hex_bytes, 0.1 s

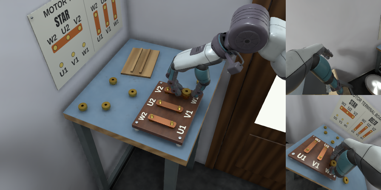R 110 512 514, 1 100 2, -90 0 44, 29, tips 20 33 153, 34 80 154, 9 86 155. L -296 240 92, 0 100 0, 90 0 -43, 119, tips 21 13 152, 30 -130 154, 6 -130 154. Base. Camera 570, -3 71 70, 100 4 0

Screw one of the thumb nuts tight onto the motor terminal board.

7FE7FD8067FF7FF5B5BD87FE81080E8008008008007EE809800800800800800800000800800800800800800800800800800800800
